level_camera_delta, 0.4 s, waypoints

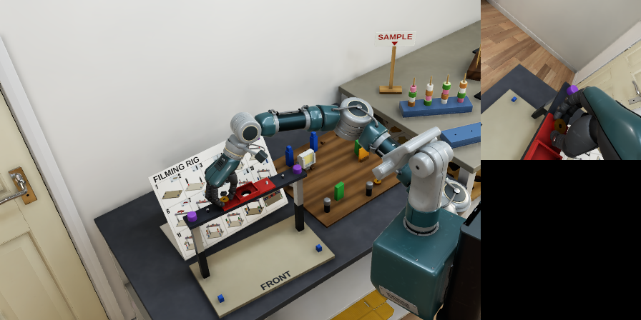R -156 1036 1076, 1 100 1, -85 1 -53, 17, tips 15 32 123, 23 63 124, 6 65 125, -10 40 63, -21 40 57. Base. Camera 2085, -7 64 77, 99 11 0

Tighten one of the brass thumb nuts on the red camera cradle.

R499499498500596502485t501512496i499494499m500490496r500501495l501501497
